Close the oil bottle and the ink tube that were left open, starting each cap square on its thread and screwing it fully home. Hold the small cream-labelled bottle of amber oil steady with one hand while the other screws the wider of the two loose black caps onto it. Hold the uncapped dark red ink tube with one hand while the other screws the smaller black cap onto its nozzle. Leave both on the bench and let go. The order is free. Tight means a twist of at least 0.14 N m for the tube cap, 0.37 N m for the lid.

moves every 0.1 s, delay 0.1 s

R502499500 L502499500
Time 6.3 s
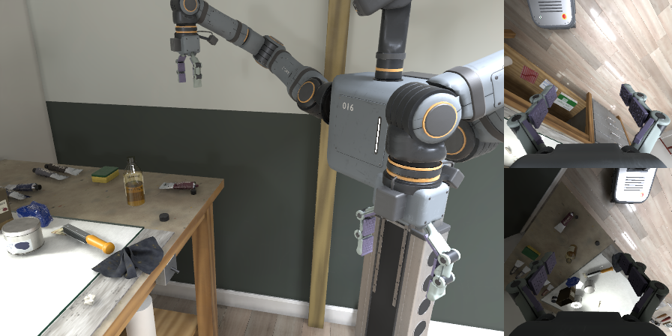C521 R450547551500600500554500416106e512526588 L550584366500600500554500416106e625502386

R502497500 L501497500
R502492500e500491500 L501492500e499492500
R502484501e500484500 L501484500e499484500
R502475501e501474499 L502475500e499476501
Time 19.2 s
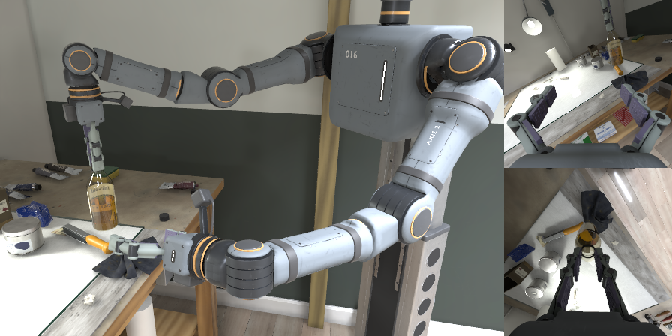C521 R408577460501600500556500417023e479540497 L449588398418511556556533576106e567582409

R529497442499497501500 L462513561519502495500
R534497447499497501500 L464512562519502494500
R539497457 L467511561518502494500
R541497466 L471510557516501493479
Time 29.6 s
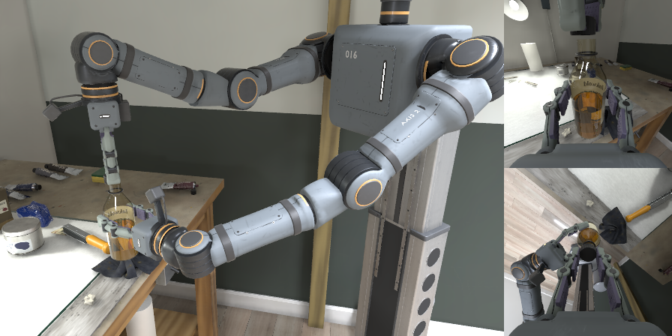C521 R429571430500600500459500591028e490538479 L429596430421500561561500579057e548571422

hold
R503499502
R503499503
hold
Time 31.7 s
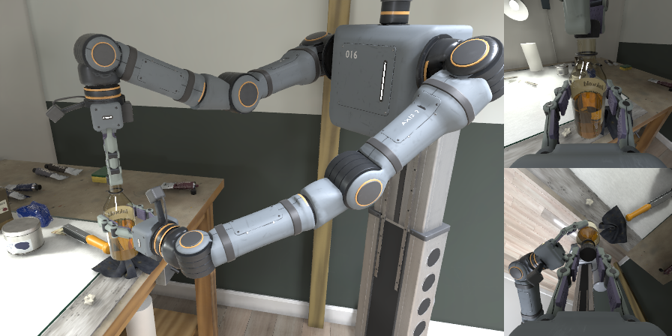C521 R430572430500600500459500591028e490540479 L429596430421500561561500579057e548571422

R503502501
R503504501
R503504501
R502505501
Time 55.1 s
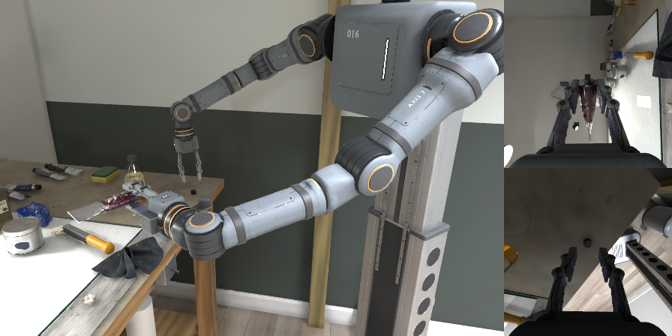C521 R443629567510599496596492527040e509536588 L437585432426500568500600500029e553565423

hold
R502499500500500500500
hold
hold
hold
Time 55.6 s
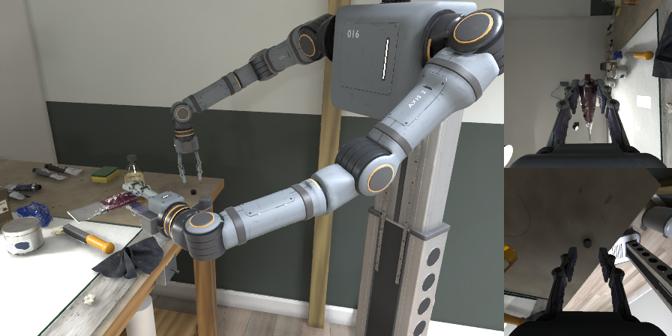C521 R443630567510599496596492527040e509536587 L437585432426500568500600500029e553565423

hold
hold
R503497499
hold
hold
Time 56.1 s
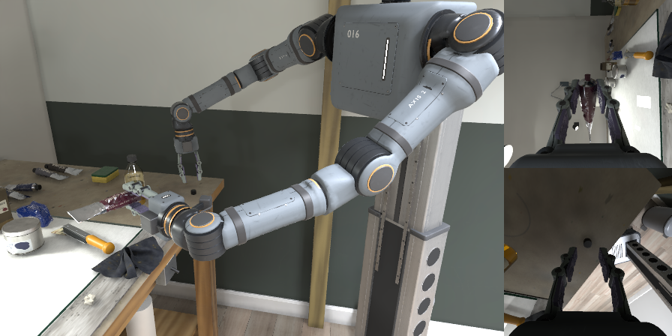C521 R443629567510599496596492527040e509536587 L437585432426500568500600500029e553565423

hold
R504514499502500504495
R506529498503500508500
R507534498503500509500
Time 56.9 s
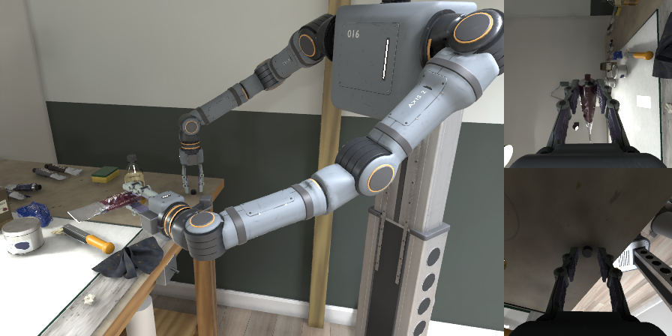C521 R445640566501600500596500527034e514544587 L437585432426500568500600500029e553565423

hold
hold
R502498500500500500465
hold
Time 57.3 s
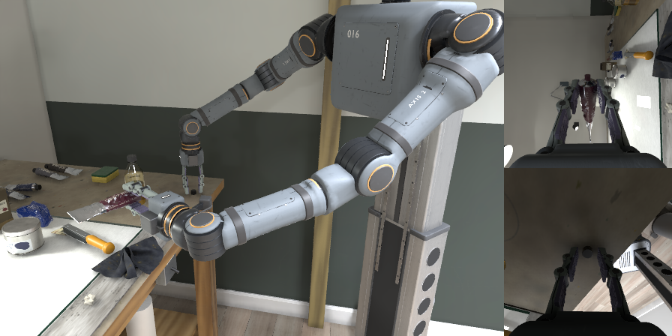C521 R445640566500600500596500527033e514544587 L437586432426500568500600500029e553565423

hold
hold
hold
hold
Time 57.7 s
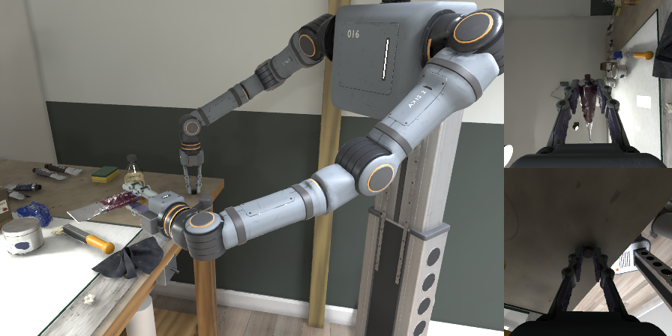C521 R445640566500600500596500527018e514544587 L437585432426500568500600500029e553565423

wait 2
R500485499499500501500
R499473493497498502500
R496471475493494506500
R494478453487489511500
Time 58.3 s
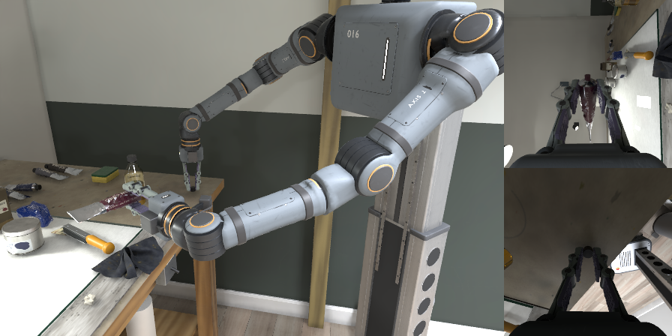C521 R444636565498600499596502528018e512539588 L437585432426500568500600500029e553565423

R492485435482485515500
R493487426479483518500
R494485422478483521500
R497483422478484523500
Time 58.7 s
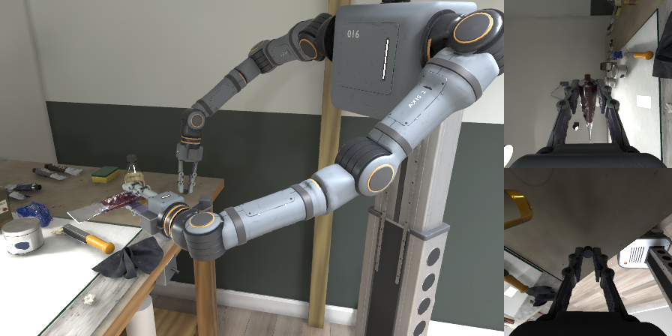C521 R441631545485597479589523541018e509530590 L437586431426500568500600500029e553565423

R499480424479485524500
R501477425479486524500
R503474426480487525500
R504472427480488526500
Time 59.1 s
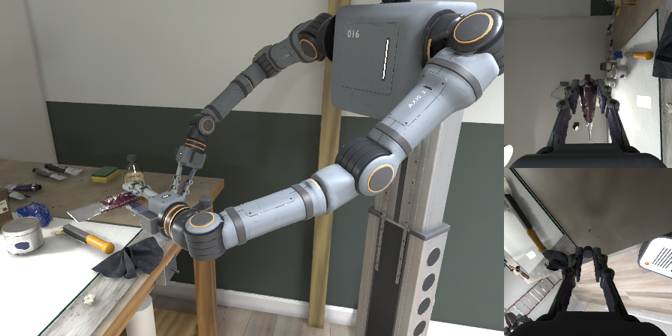C521 R440626521467583455572553545018e512534590 L437585432426500568500600500029e553565423

R506469428481490527500
R508466428481491527500
R511463428482493527500
R513459427482495527500
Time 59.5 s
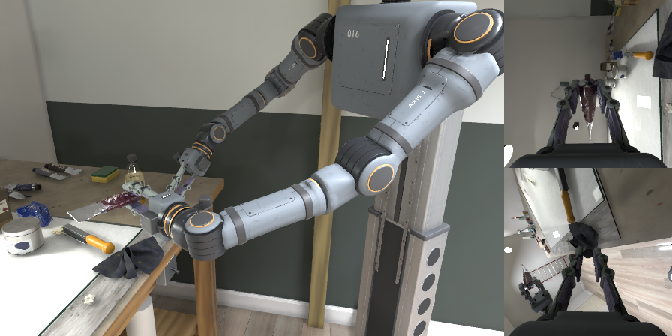C521 R442617498453560435547579538018e523550587 L437585432426500568500600500029e553565423

R515456426483498527500
R516453425483500527500
R516452425485502526500
R515452427486503524500
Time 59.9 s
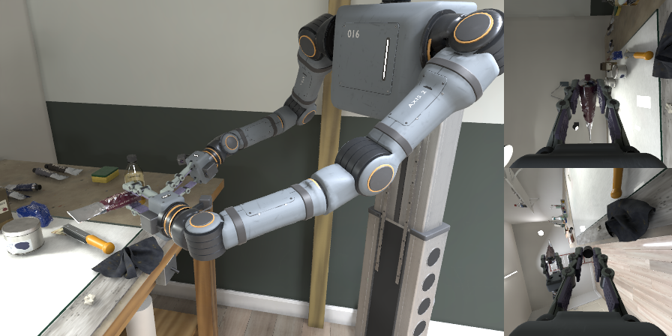C521 R446604475441531425521595523018e538570573 L437585432426500568500600500029e553565423

R513453433488503520500
R510457441490503517500
R505464451493502513500
R499473459495502509500
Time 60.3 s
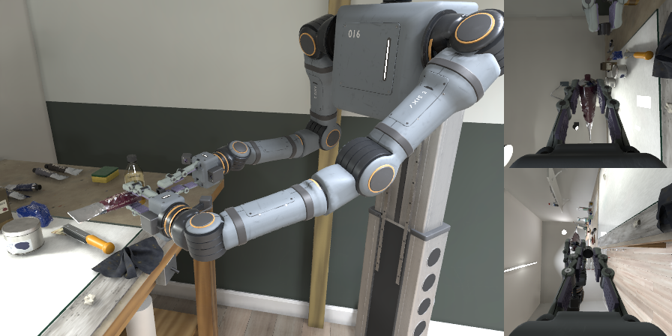C521 R449590454434507426500600510018e554584545 L437585431426500568500600500029e553565423

R492482466
R487490472498500503500
R489495482
hold
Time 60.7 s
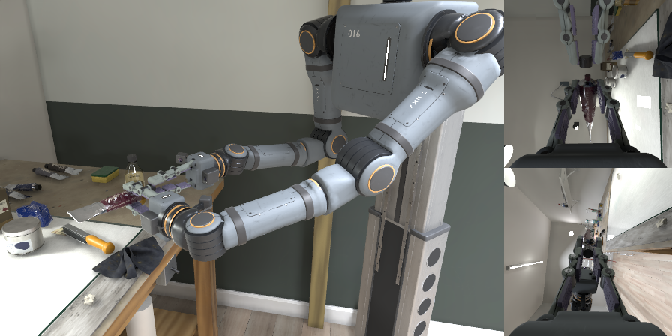C521 R446585443432500426493600506018e555586529 L437585431426500567500600500029e553565423

hold
hold
R502499500
hold
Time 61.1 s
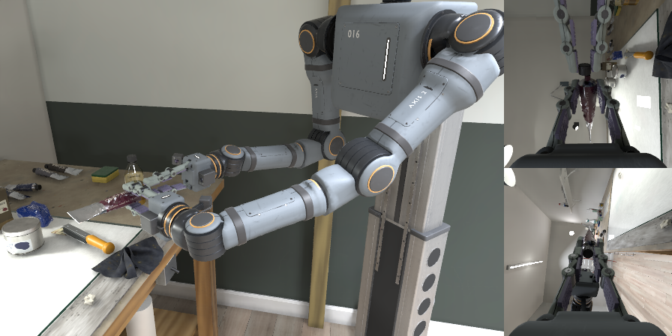C521 R445585442433500426493600506018e553586527 L437585432426500568500600500029e553565423

hold
hold
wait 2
R501500501
hold
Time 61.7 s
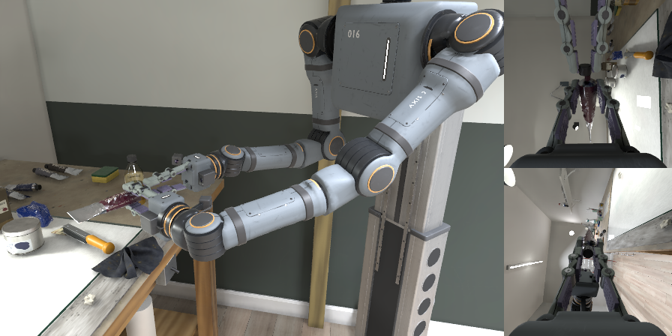C521 R445585442433500426493600506018e553586527 L437585431426500568500600500029e553565423

hold
hold
hold
R502500501
R502501501
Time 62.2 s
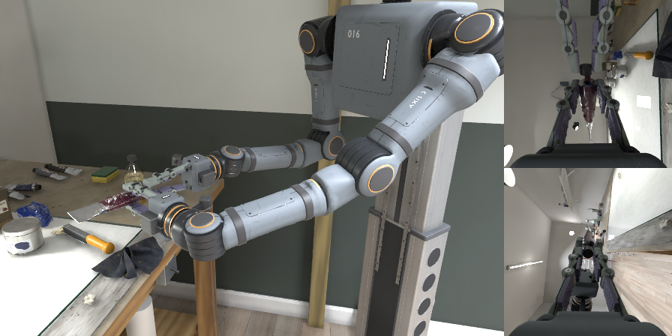C521 R445585442433500426493600506018e553586527 L437586432426500568500600500029e553565423

hold
hold
hold
hold
hold
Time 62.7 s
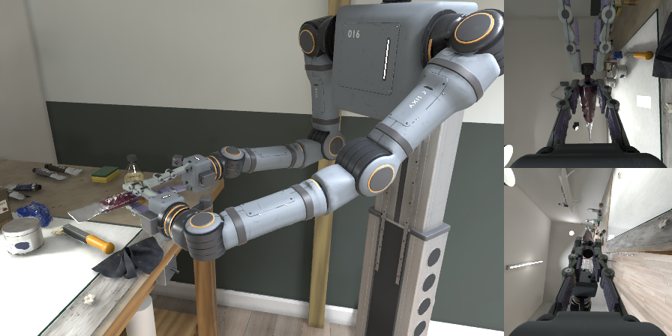C521 R445586442433500426493600506018e553586527 L437585432426500568500600500029e553565423

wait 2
R502499499
hold
R501499498
R500498498
R499498497
R499499497
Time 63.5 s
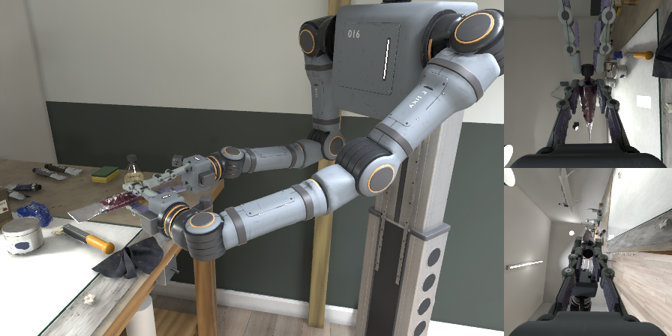C521 R445586442433500426493600506018e553586527 L437585432426500568500600500029e553565423

hold
hold
hold
hold
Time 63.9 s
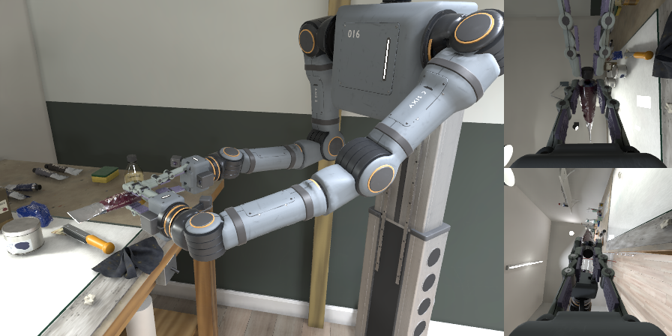C521 R445586441433500426493600506018e553586526 L437585431426500568500600500029e553565423

R500498499
R500498499498500497500
R500498499485500483500
R500498499470500467500
R500498499458500455500
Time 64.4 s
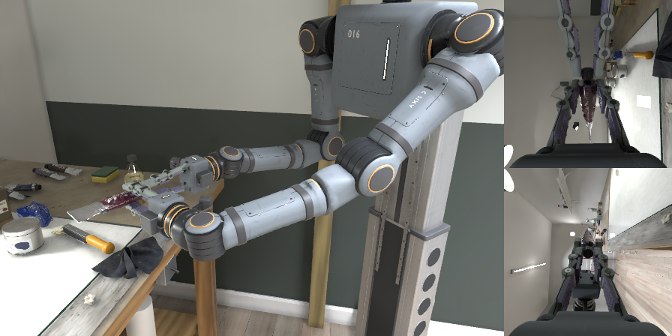C521 R444586440433500426503600498018e552586526 L437585431426500567500600500029e553565423

R500498500453500449500
R500498500451501447500
R500498500450501446500
R500498500450501446500
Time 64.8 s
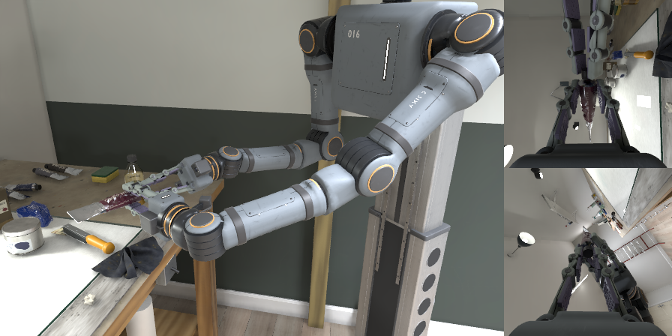C521 R444586440433500426552571452018e552586526 L437585431426500567500600500029e553565423

R500498500450500446500
R500498500450500446500
R500499501450500446500
R500499501450500446500
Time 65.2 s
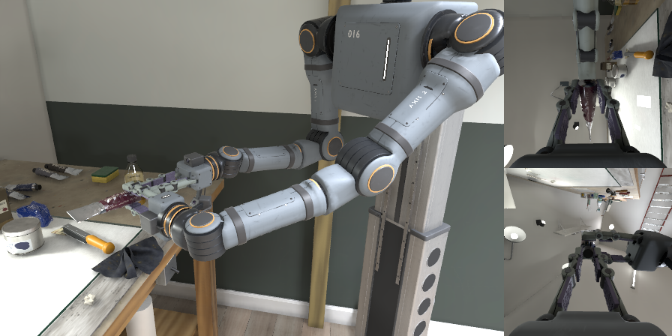C521 R444585441433500426574496433018e552586526 L437585431426500567500600500029e553565423

R500499501450500446500
R500499500450500445500
R500499500450500445500
R500499500450500446500
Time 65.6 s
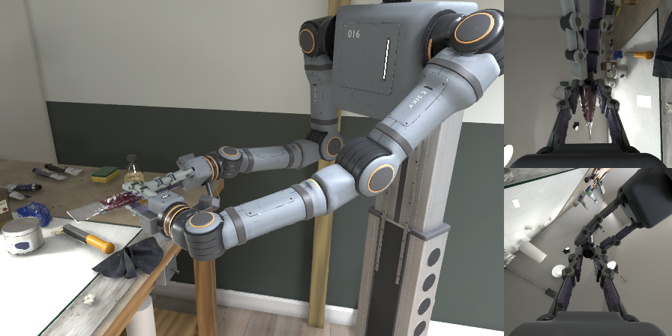C521 R444586441433500426548424456018e551586526 L437585432426500567500600500029e553565423

R501500500450501446500
R501500500450501446500
R501500500450500446500
R501499499450500446500
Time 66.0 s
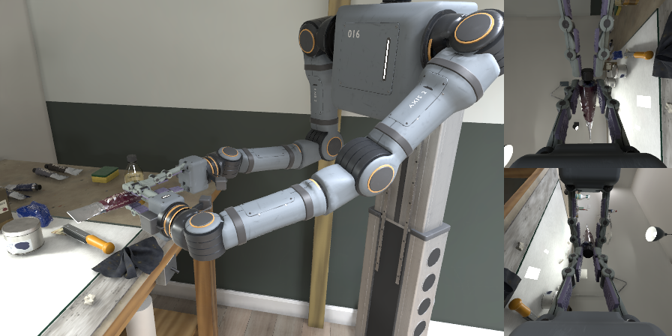C521 R444586441432500426492401507018e552586526 L437585432426500567500600500029e553565423

R501499499450500446500
R501499499450500446500
R501499499450500446500
R501499499450500446500
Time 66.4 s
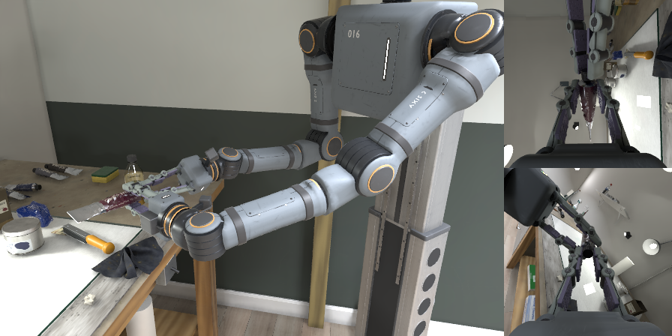C521 R444586441432500426441440554018e552586526 L437585431426500567500600500029e553565423

R501499499450500446500
R502499499450500446500
R502498499450500446500
R502498499450500446500
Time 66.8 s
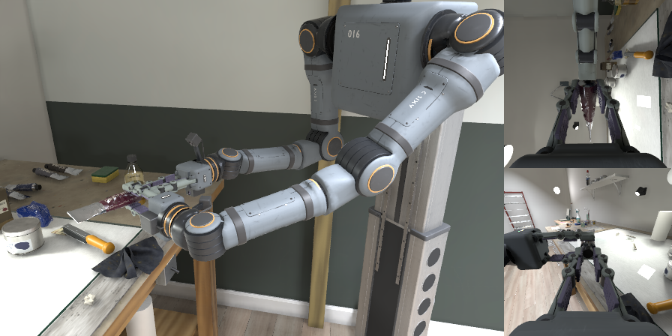C521 R444586440432500426427518566018e552586525 L437586431426500567500600500029e553565423

R501498499453500448510
R501498500466500462500
R501498500480500479500
R501499500492500492500
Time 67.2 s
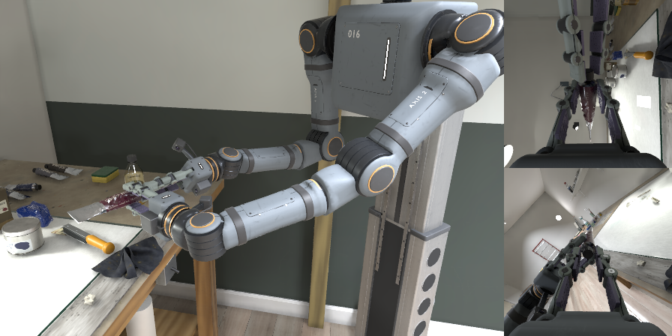C521 R444586440432500426453577543028e552586525 L437586432426500567500600500029e553565423

R502499500500500501500 L502498500500500500490
R502499500515500516500 L502498500500500500490
R501499501530500533500 L502498500500500500490
R501499501542500546500
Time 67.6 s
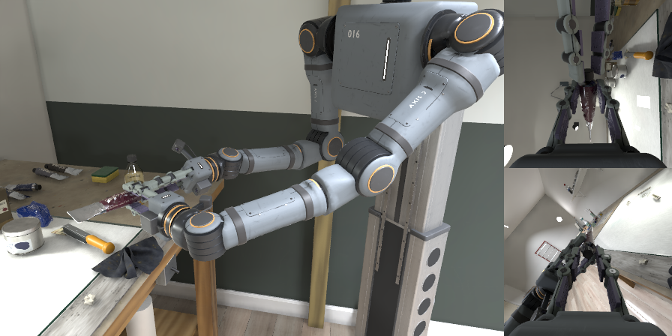C521 R444586440432500426450573546028e552586525 L437585431426500568500600500029e553565423

R501499501548500552500
R501499501549500554500
R501499501550500554500
R501499501550500554500
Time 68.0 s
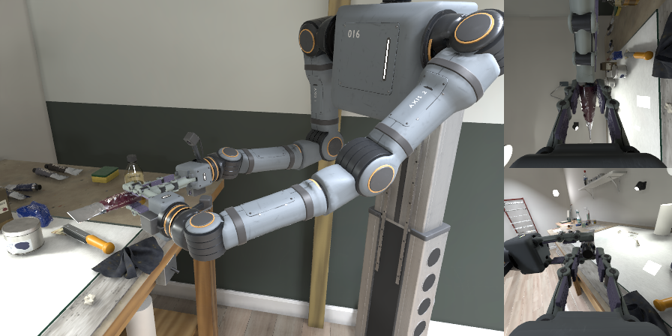C521 R444586440432500426426505568028e552586525 L437585431426500568501600500029e553565423

R501499501547500551500
R501499500534500538500
R501499500
R501499500508500509500
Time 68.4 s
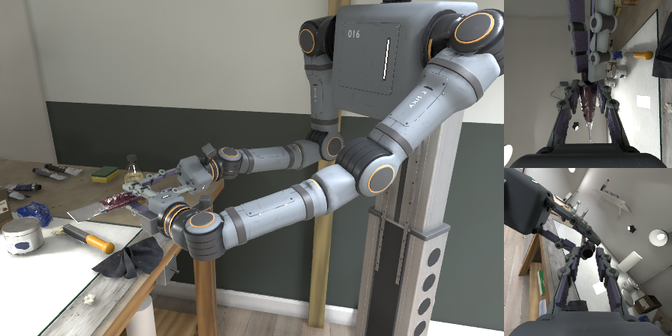C521 R443586440432500426441440554028e552586525 L437585431426500568501600500029e553565423

hold
hold
hold
hold
R501498500500500500482
